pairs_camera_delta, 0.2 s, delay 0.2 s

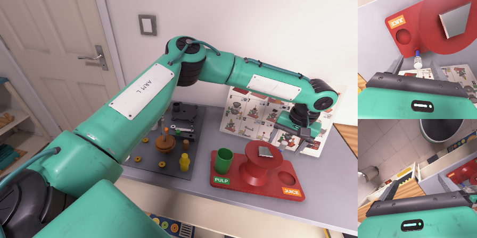R 494 183 68, 0 77 64, -81 -38 45, 110. L 375 93 576, 1 76 65, -76 -42 50, 74. Base. Head 36 40. Camera 566, 0 -77 -64

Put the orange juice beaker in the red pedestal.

R: position x=+0 y=+0 z=+0 | L: position x=-23 y=-35 z=-17 | base forward=+0 left=+0 turn_left=+0.0 | head pan=-0.1 tilt=+0.0
